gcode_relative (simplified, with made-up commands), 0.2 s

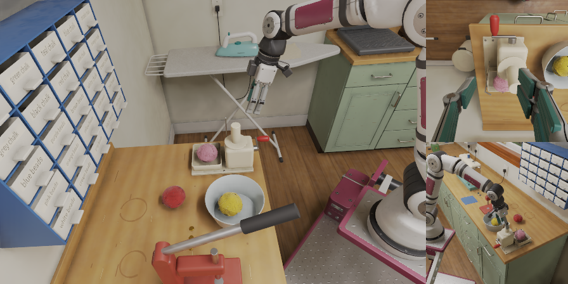R 292 -513 246, 18 -18 -97, 71 71 0, 60. Camera 856 -100 724, -49 -54 -68, -69 72 -7

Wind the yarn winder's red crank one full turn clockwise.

G91 G1 X-28.1 Y23.6 Z-28.3 A-3.0 B-3.1 C0.1 S60.5
